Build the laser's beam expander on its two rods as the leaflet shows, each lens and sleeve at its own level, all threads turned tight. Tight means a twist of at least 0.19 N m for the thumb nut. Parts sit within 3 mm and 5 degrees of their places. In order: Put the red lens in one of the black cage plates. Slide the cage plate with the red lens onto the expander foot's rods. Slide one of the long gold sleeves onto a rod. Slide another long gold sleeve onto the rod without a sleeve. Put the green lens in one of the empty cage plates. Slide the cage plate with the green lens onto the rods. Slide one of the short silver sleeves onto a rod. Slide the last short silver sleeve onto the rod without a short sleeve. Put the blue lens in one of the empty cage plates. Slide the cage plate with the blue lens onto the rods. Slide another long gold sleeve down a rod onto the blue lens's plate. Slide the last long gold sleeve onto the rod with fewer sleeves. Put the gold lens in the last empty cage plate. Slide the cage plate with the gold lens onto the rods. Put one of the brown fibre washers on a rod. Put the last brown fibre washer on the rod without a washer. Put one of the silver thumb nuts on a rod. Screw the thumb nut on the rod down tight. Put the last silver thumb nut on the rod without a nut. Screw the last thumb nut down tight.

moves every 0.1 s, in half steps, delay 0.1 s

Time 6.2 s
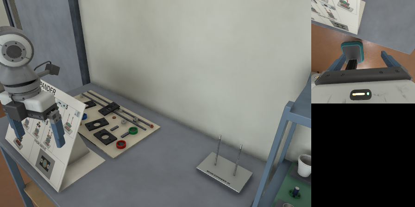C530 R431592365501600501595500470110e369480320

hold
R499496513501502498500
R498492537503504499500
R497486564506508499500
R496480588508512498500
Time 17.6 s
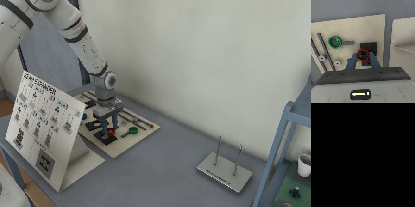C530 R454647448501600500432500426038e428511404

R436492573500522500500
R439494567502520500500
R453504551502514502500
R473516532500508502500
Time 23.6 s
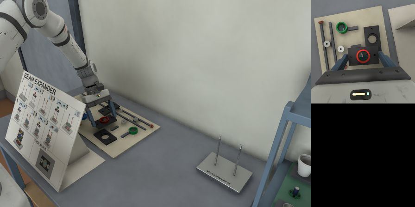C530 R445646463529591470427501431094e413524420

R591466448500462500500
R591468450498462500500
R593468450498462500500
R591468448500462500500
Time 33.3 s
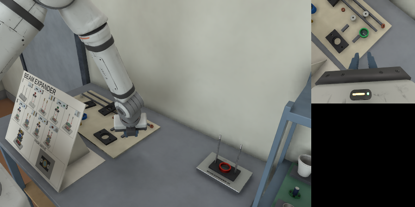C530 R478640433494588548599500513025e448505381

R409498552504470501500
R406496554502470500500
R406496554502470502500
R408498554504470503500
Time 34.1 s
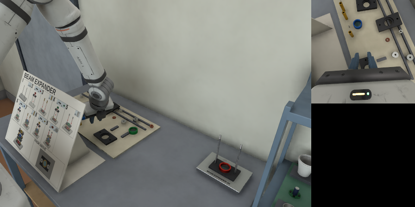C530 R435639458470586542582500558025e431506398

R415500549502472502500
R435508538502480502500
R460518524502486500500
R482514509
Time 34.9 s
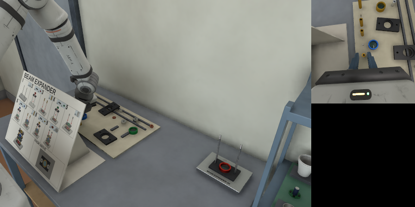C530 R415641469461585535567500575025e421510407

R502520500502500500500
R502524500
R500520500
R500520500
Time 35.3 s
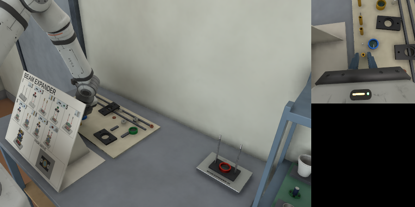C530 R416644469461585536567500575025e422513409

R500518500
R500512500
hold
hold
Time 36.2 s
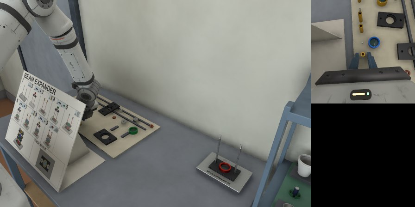C530 R416648469461585536567499575025e423515411

hold
hold
hold
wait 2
R500472500
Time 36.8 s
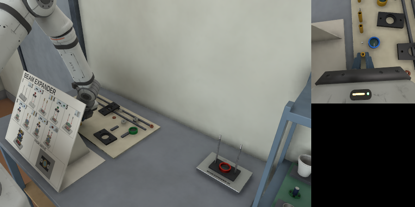C530 R416648469461585536567499575013e423515411

R504444499
R524426488500506500500
R548426475500514500500
R575446463500522502500
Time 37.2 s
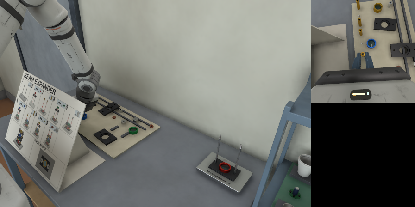C530 R419637468462585537569499572013e422509405

R590470454500528500500
R599482451500530500500
R601484449498530500500
R601482449498530500500
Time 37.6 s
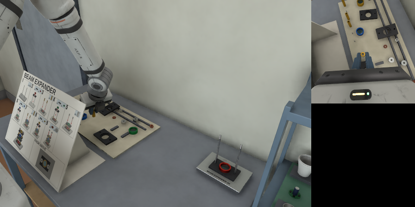C530 R436630459469584544581500559013e429501394

R599484449500530500500
R599484451500530500500
R601484451498530500500
R601484451498530498500
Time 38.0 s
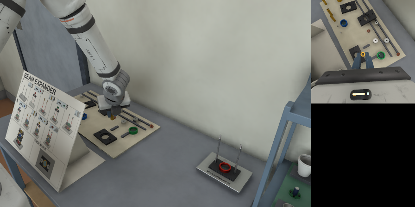C530 R460626447480584550593500537013e436499384

R601484449500530498500
R601482449500530500500
R601482451500530500500
R601482451498530500500
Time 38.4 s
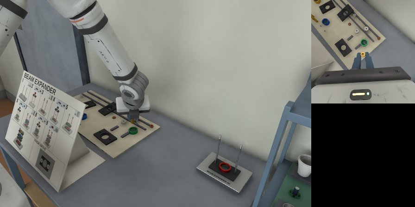C530 R479623438490585552598500519013e443498375

R601484451498530500500
R601484451500530498500
R599484449500530498500
R599484449500530500500
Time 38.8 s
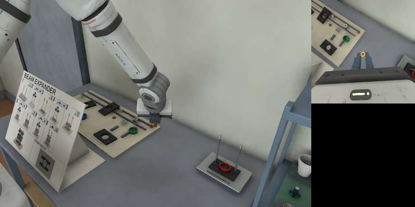C530 R504619426503585553600500494013e449499367

R601484451498530500500
R603482452498530500500
R601482451500530498500
R599484449500530498500
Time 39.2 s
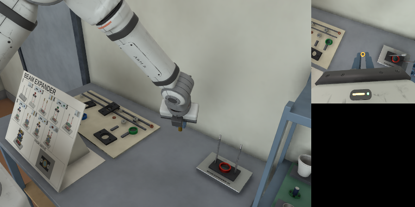C530 R526615415514585551596500472013e454501362

R601484449500530500500
R603482450500530500500
R601482449498530500500
R599484451498530498500
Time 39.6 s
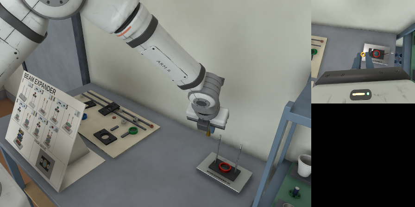C530 R548612404525585546588501452013e461506357

R596484455500528498500
R579486462500524500500
R557490471500518500500
R529494484
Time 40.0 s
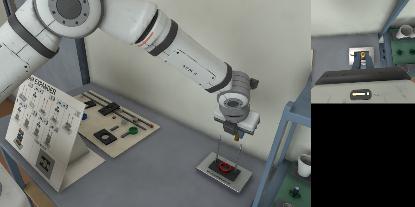C530 R566609395533585541577501436013e468512354

R509498493
hold
hold
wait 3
R500510500
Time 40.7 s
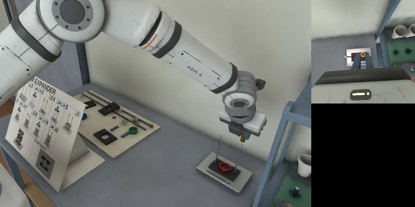C530 R568609394534585540575500434013e469514353

R500522500
R500524500500502500500
R500516500
R500508500
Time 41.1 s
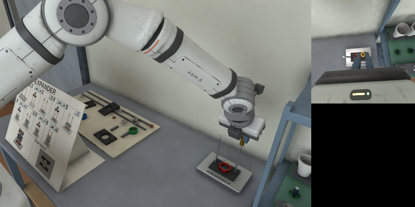C530 R569612394534585540575500434013e470515353

hold
hold
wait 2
R500506500
R500514500
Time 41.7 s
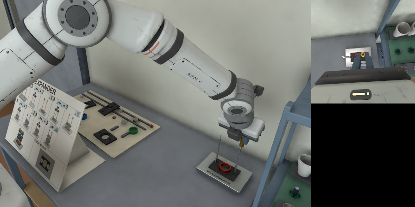C530 R569613394535585540575500434013e471516353

R500518500
R500516500
R500510500
hold
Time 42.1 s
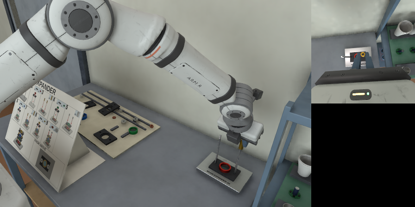C530 R569616394535585540575500434013e472517354

hold
R500520500
R500542500
R500558500
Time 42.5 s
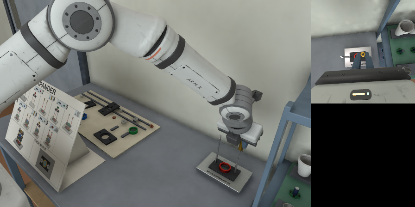C530 R569617394535585540575500434013e472518354

R500558500
R500562500
R500562500
R500560500
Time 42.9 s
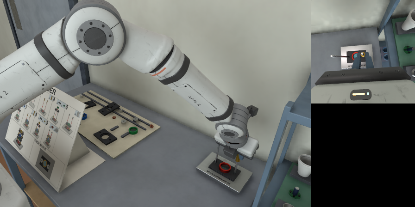C530 R569631394535585540575500434013e476525355

R500556500
R500542500
R500526500
R500510500
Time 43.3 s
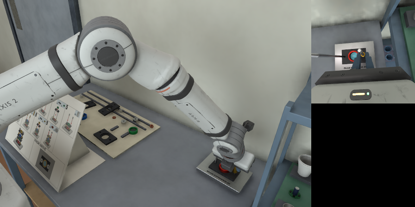C530 R569642394535585540575500434013e480532355

hold
hold
R500502500500500500510
hold
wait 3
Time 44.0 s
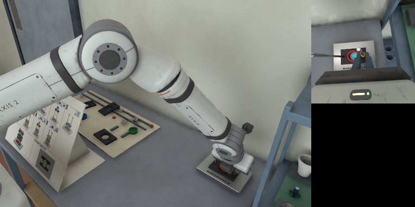C530 R569644394535585540575500434013e480533355

hold
hold
hold
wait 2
R484484485
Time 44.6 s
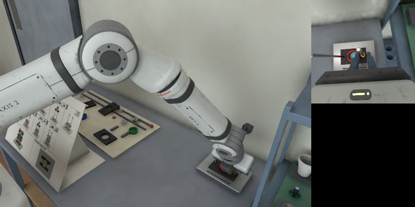C530 R569644394535585540575500434023e480533355

R464472474500498500500
R437468488500490500500
R415478515500482500500
R405490539500476500500
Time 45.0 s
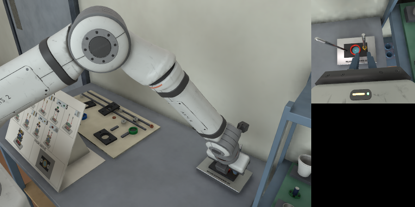C530 R561640391534585541577500436023e477525353

R403496549500474500500
R404498554500474502500
R406498556500474502503
R406500558500474500500
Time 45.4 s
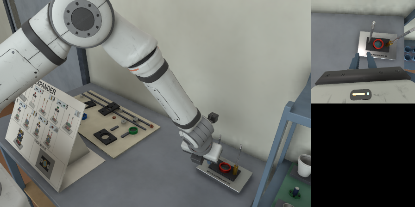C530 R544639399528585545586500449023e470516358

R406500556502474500500
R404500556502472502500
R404500556500472502500
R406498556500474500500
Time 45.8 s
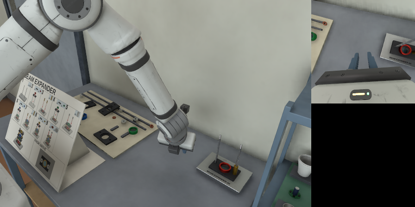C530 R521639412517585550595500468026e464511364

R406498556500474500500
R404500556500474500500
R406500556502474500500
R406498556502474502500
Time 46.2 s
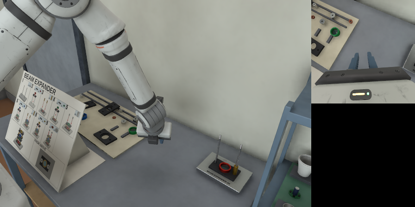C530 R500639424507585552599499487026e457508372

R406498554500474502500
R406498554500474500500
R406500556500474500500
R406500556500474500500
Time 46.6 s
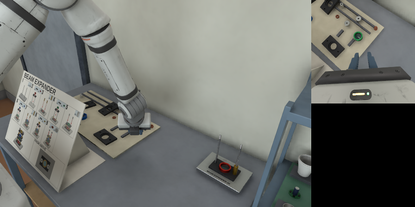C530 R483638435498585553600500504026e449506380

R406500556502474502500
R406498554502474502500
R406500554500474500500
R406500556500474500500
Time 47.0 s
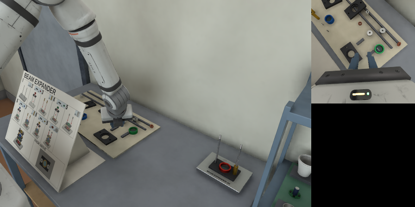C530 R462638447488585552597500523026e441505389

R406500556500474500500
R406498556502474500500
R406498556502474502500
R406500554500474502500
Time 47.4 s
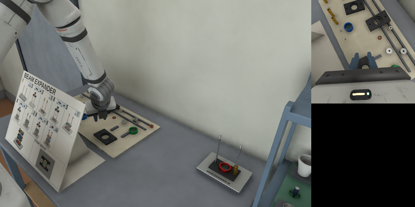C530 R440638460477585548590500543026e431506397

R408500554500474500500
R406498556500474500500
R406498556500474500500
R408500554502474500500
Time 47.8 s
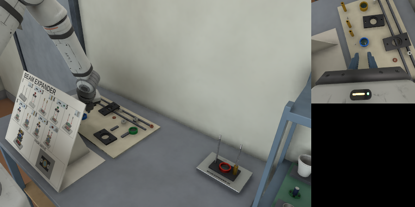C530 R419638472468585542580500560026e420508405

R415500553502476500500
R435510540500482502500
R458520524500488502500
R482516511
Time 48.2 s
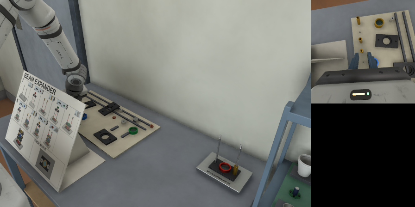C530 R403639482462585537570500572026e411512412

hold
R500498500
hold
R500502500
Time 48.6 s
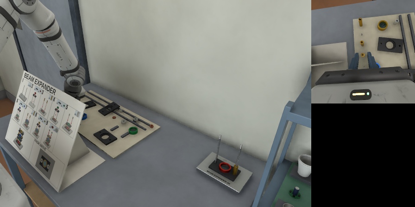C530 R399641484460585535567500574026e410514414

R498510498
R496518497
R498522500502498498500
R500520500
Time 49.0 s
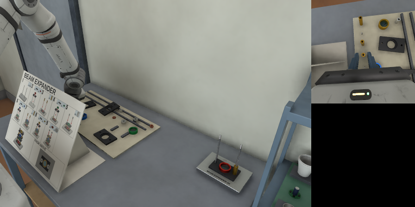C530 R398644484460585535567500574026e411516415

R500518500500500500500
R500518500
R500512500
hold
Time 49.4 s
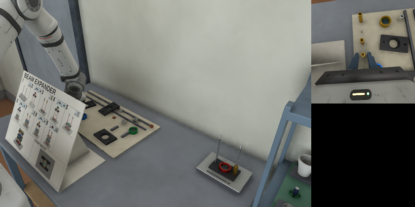C530 R398648484460585536567500575026e411519417

hold
R500500500500500500474
R500500500
hold
hold
